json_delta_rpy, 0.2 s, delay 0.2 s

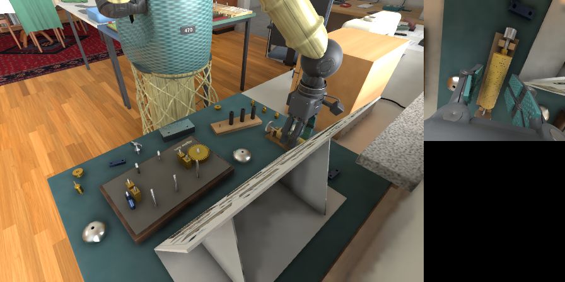R 734 96 43, 0 -1 -100, 21 -98 1, 56. Base. Camera 1069 -358 470, -67 35 -65, 47 88 -1

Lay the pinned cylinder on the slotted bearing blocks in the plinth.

{"arm": {"position": {"x": -0.4, "y": -0.1, "z": -0.4}}}
